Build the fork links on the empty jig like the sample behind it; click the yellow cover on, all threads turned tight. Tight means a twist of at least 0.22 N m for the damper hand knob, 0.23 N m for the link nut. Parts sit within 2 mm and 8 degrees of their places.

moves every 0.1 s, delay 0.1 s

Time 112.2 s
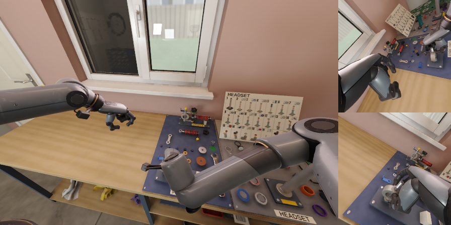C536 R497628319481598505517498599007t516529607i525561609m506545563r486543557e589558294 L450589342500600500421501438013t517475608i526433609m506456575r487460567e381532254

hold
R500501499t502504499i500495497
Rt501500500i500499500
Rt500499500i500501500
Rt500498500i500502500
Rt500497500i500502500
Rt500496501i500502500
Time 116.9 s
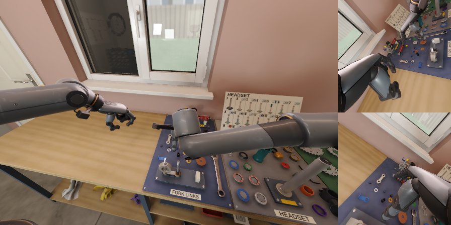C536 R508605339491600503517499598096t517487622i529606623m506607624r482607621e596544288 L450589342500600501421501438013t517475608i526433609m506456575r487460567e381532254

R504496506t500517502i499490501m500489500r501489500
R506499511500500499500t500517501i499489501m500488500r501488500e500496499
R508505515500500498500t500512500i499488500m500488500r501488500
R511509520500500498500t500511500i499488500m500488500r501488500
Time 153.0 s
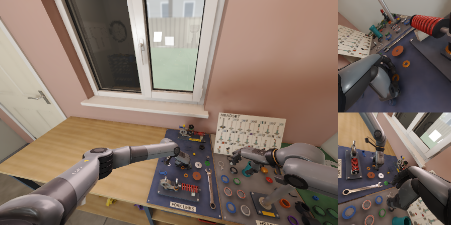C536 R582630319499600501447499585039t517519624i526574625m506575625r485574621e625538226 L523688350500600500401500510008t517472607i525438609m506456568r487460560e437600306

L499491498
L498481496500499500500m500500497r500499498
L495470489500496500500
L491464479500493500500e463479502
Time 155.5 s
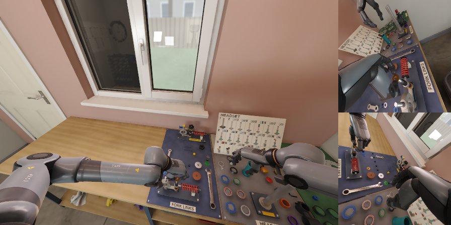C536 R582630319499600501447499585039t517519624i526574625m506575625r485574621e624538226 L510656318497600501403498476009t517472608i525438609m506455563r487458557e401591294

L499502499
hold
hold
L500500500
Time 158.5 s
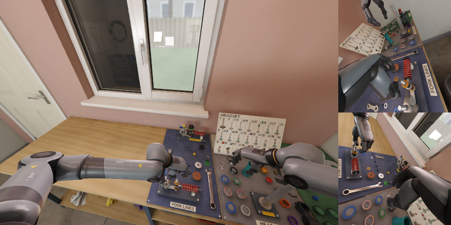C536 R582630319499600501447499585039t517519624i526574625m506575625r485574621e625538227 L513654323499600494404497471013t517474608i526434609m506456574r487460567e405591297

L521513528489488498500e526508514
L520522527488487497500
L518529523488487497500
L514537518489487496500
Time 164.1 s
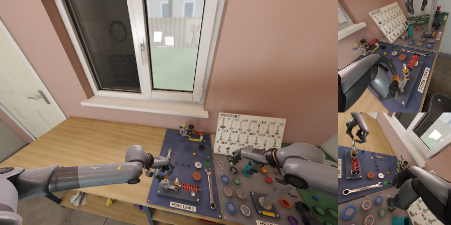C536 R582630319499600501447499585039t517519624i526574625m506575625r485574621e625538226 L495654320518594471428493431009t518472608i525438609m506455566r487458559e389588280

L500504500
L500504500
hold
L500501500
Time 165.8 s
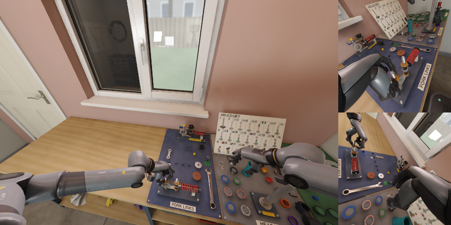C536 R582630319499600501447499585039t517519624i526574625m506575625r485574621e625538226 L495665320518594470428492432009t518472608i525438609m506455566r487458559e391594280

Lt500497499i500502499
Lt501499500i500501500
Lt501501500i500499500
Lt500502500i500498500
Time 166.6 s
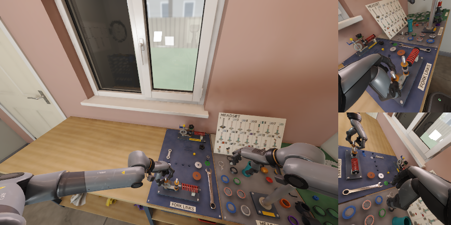C536 R582630319499600501447499585039t517519624i526574625m506575625r485574621e625538226 L495665320518594470428492431012t517474608i526435609m506456567r487459559e391594280

L500498500m500500505r500500505
L500490500m500500504r500500503
L500480501r500500502
L500475504
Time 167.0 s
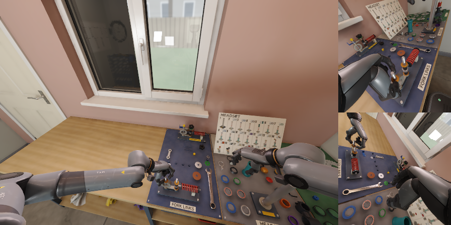C536 R582630319499600501447499585039t517519624i526574625m506575625r485574621e625538226 L495663320518594470428492431013t518474608i526433609m506456573r487460566e390593280

L501475509501501501500t499502500i500498500
L502482520503502501500e504487514
L503492531504502502500t500501500
L504503542505503503500
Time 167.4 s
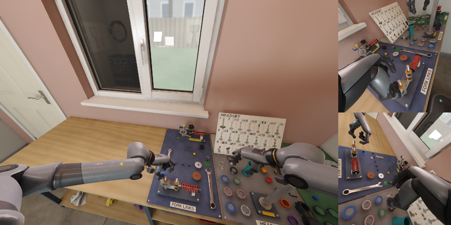C536 R582630319499600501447499585039t517519624i526574625m506575625r485574621e625538227 L496654327517595472427493432015t517476608i526432609m506456575r487460566e391587286

L505513548507505504500
L505519550509506504500
L505523549510505505500
L504525548510505505500
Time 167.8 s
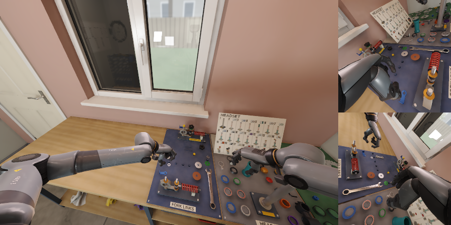C536 R582630319499600501447499585039t517519624i526574625m506575625r485574621e625538226 L497658344510597480423495437015t517476608i526432609m506456575r487460566e399589292

L504528546510505504500
L505529545510505503500
L504531544509505503500
L503530541507503503500
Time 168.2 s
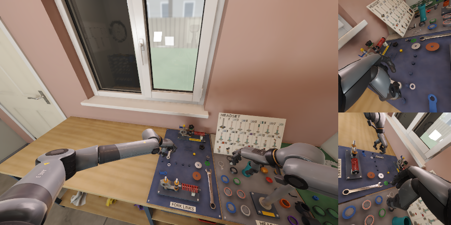C536 R582630319499600501447499585039t517519624i526574625m506575625r485574621e625538226 L499670365503600493418498442015t517475608i526431609m506456575r487460566e412594300

L503528535505502502500
L502523525
L501518515502500500500
L500511507
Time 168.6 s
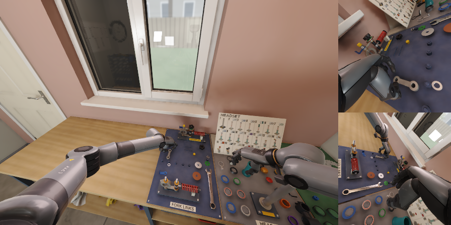C536 R582630319499600501447499585039t517519624i526574625m506575625r485574621e624538226 L501681380501600499416500446015t517475608i526431609m506456575r487460566e427598305

hold
hold
hold
L500506499
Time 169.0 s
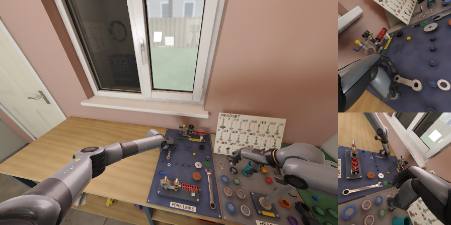C536 R582630319499600501447499585039t517519624i526574625m506575625r485574621e625538226 L501684382501600500416501446015t517476608i526431609m506456575r487460566e431599306

L500511500
L500511500
L500507500
hold
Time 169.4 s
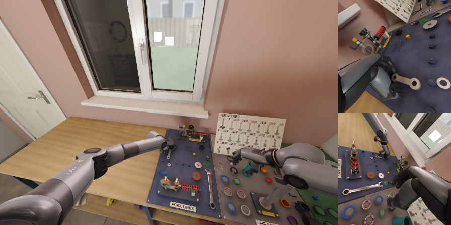C536 R582630319499600501447499585039t517519624i526574625m506575625r485574621e624538226 L501688382501600500416500445015t517476608i526431609m506456575r487460566e433600305

hold
Lt500497500i500503500
Lt500495500i500505500
hold
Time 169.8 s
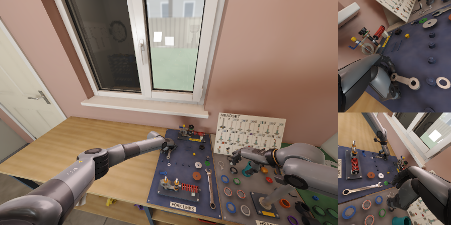C536 R582630319499600501447499585039t517519624i526574625m506575625r485574621e625538226 L501688382501600500416500445013t518474607i526433609m506456575r487460566e433600305

Li500505500
Lt500499499i500503499
Lt501491496i499510495m500500498r500500498
Lt502483492i499516490m500500497r500500497
Lt503481492i499517490
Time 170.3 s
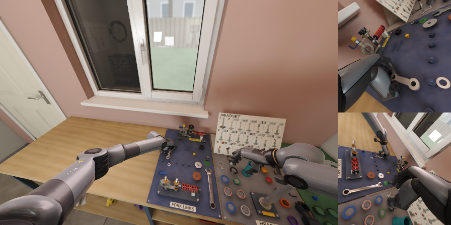C536 R582630319499600501447499585039t517519624i526574625m506575625r485574621e625538226 L501688382501600500416500445008t517471607i525437608m506456574r487460565e433601305

Lt503480491i498519489m500500497r500500497
Lm500500497r500500497
Lm500500497
Lm500500497r500500497
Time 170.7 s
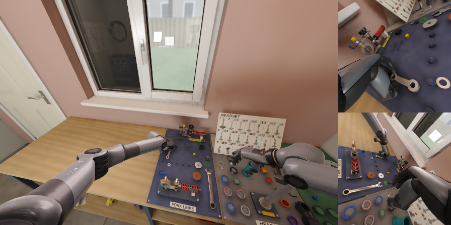C536 R582630319499600501447499585039t517519624i526574625m506575625r485574621e625538227 L501688382501600500416501445008t516470607i525437609m506456569r487460561e433601305

hold
L500499500t505481491m500500497r500499497
L500491500e493494503
L500481498m500500497r500499498e486489504
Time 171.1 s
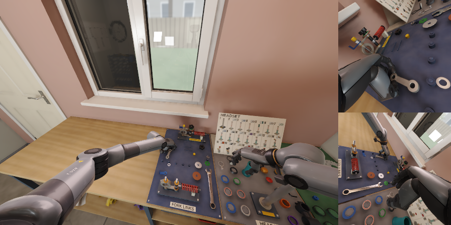C536 R582630319499600501447499585039t517519624i526574625m506575625r485574621e625538226 L501687382501600500416500445008t516470607i525437609m506456567r487459559e433600305

L501473491500505500500
L503469481500512500500
L504469471499519500500m500499499r500499499
L505471465499525500500
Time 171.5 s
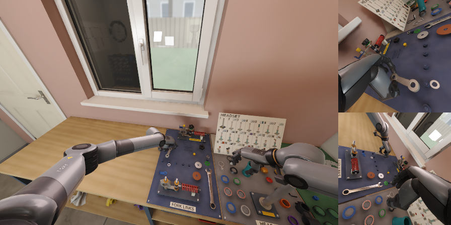C536 R582630319499600501447499585039t517519624i526574625m506575625r485574621e625538226 L502674374500600500409500459008t516471607i525437609m506456564r487458557e422593306

L506475463498529500500
L507478464498530500500
L507480465498529500500
L506482465498529500500
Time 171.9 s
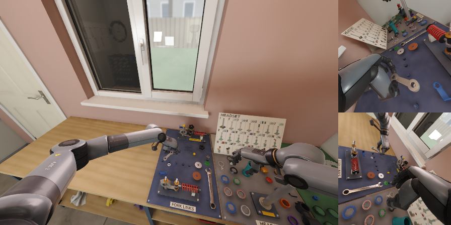C536 R582630319499600501447499585039t517519624i526574625m506575625r485574621e625538226 L504666361500600499400500495008t516471607i525437609m506455564r486457556e418590306

L506483465498530500500
L506484464498530501500e505493506
L507484462498530501500e507492507
L507485460498530501500
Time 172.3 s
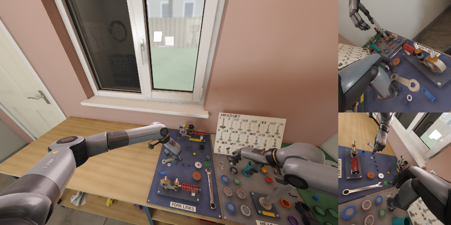C536 R582630319499600501447499585039t517519624i526574625m506575625r485574621e625538226 L506659346498600498407499537008t516471607i525437609m506455564r486457556e418587307

L507485457498529501500
L507485454498527502500
L506488458499520501500
L505493463499513501500
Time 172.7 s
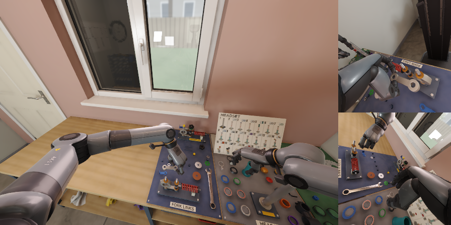C536 R582630319499600501447499585039t517519624i526574625m506575625r485574621e624538226 L509652326495600498431498572008t516471607i525437609m506455564r486457556e420585309

L503500473e499499500
L502504482
L501504492
hold
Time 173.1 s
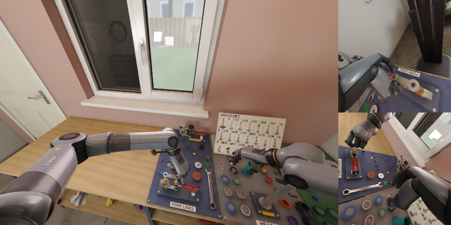C536 R582630319499600501447499585039t517519624i526574625m506575625r485574621e625538226 L510653317494600498435498576008t516471607i525437609m506455564r486457556e420585309

hold
hold
L500502500499501495500
L500504501499502491500
L499504501
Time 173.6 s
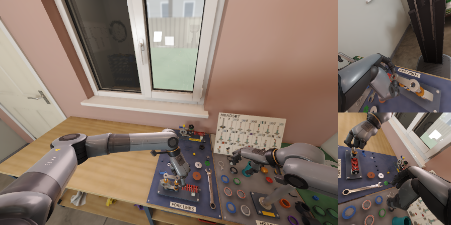C536 R582630319499600501447499585039t517519624i526574625m506575625r485574621e624538226 L510653317496600497435500576008t516471607i525437609m506455564r486457556e419586308

L499501500500501498500
hold
hold
hold
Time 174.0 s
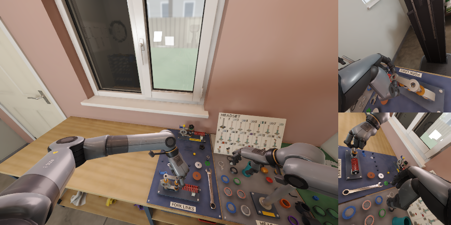C536 R582630319499600501447499585039t517519624i526574625m506575625r485574621e625538226 L510654317502600496437504577008t516471607i525437609m506455564r486457556e418587307

Lt505481491i498520487
hold
L500501500
L500502500
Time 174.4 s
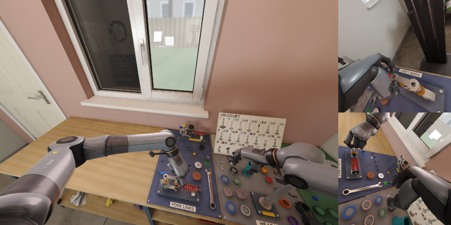C536 R582630319499600501447499585039t517519624i526574625m506575625r485574621e625538226 L510654317502600496437504577008t517471607i525437609m506455564r486457556e418587307

L500503500
L500502500
L500502500
hold
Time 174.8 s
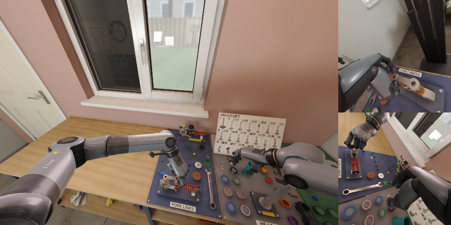C536 R582630319499600501447499585039t517519624i526574625m506575625r485574621e624538226 L510655317502600496437504577008t517471607i525437609m506455564r486457556e418587307

L500502499
L500502499500500501500
L500503500
L500504500499500501500
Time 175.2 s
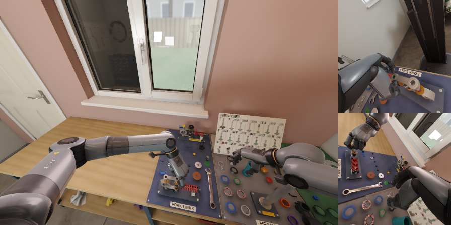C536 R582630319499600501447499585039t517519624i526574625m506575625r485574621e625538226 L510656317501600496437503577008t517471607i525437609m506455564r486457556e419588307

L500504500499500501500
L500504500499500502500
L500505500
L500507499
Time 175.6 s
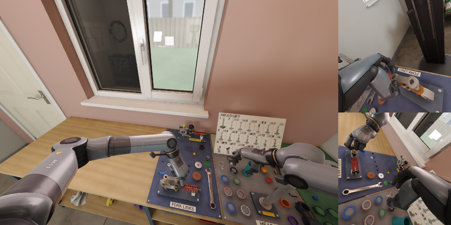C536 R582630319499600501447499585039t517519624i526574625m506575625r485574621e625538226 L510657317499600495437503577008t517471607i525437609m506455564r486457556e420588307

L500500500
hold
hold
hold
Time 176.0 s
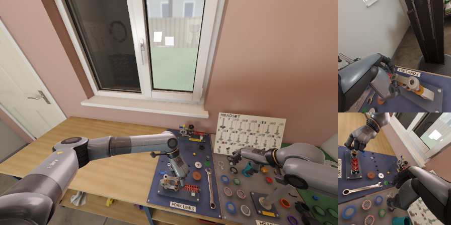C536 R582630319499600501447499585039t517519624i526574625m506575625r485574621e624538226 L510657317498600495437503577008t517471607i525437609m506455564r486457556e420588307

hold
hold
L499497500
L499495500
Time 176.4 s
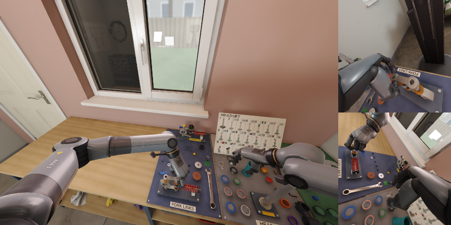C536 R582630319499600501447499585039t517519624i526574625m506575625r485574621e625538226 L510657317499600495437503577008t517471607i525437609m506455564r486457556e420588308

L500493500
L500492500
L499493500
L499494500
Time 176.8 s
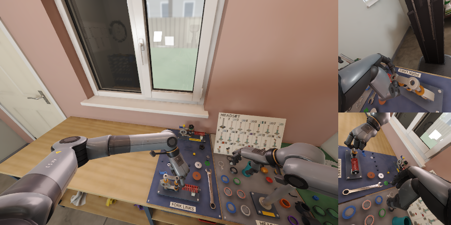C536 R582630319499600501447499585039t517519624i526574625m506575625r485574621e625538226 L510655317499600495437503577008t517471607i525437609m506455564r486457556e419587308

L500496500
hold
hold
L501501499502502496500
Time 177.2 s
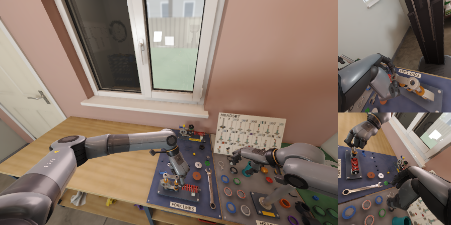C536 R582630319499600501447499585039t517519624i526574625m506575625r485574621e625538226 L510653317499600495437503577008t517471607i525437609m506455564r486457556e419587308

L500501499503503492500
L499502499504504490500
L500502499504504491500
L500501499503502494500
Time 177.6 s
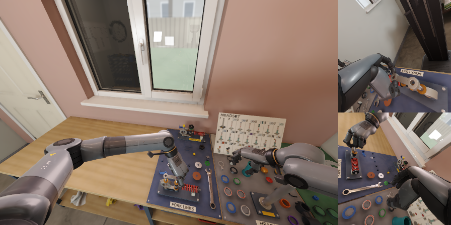C536 R582630319499600501447499585039t517519624i526574625m506575625r485574621e625538226 L511654317511599500442506581008t517471607i525437609m506455564r486457556e415588305

hold
hold
hold
hold
L499501500
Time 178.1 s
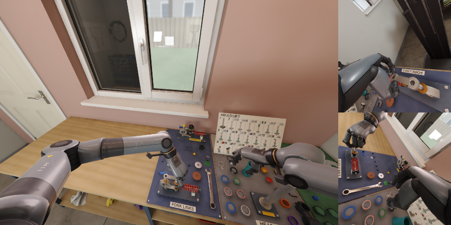C536 R582630319499600501447499585039t517519624i526574625m506575625r485574621e624538226 L511654317513599501442507581008t517471607i525437609m506455564r486457556e414589304

L499502500
L500503500
hold
L500502500
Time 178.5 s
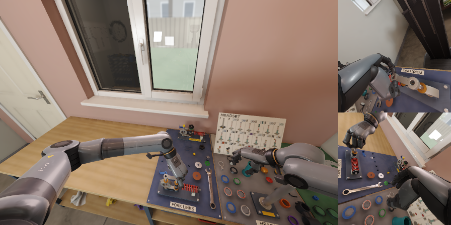C536 R582630319499600501447499585039t517519624i526574625m506575625r485574621e625538226 L511655317513599501442507581008t517471607i525437609m506455564r486457556e414589304

L500502500
L500502500
L500502500
L500502500499500501500
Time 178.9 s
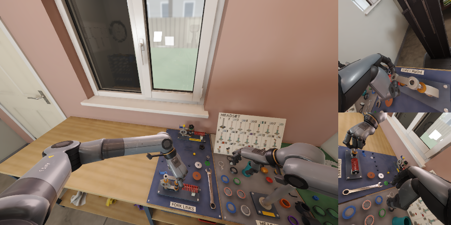C536 R582630319499600501447499585039t517519624i526574625m506575625r485574621e625538226 L511656317513599501442507581008t517471607i525437609m506455564r486457556e415589304

L500502500
L500503500500500501500
L500504500500500501500
L500504500499500502500
